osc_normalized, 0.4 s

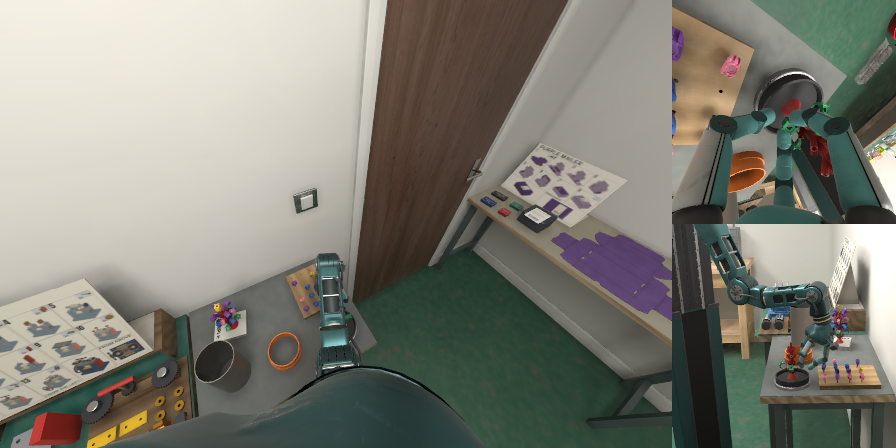R 420 146 74, -30 -33 -90, -62 -65 44, 19, tips 0 -21 153, 14 8 152, -13 8 152. Base. Head 20 47. Camera 105 28 880, 64 23 -73, 34 -94 0

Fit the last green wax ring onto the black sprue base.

[-0.003, 0.003, -0.002, 0.000, 0.000, 0.000, 0.74, 0.000, 0.000, 0.000, 0.023, 0.011, 0.010, -0.024, 0.008, 0.008, 0.000, 0.000, 0.000, 0.000, 0.000]
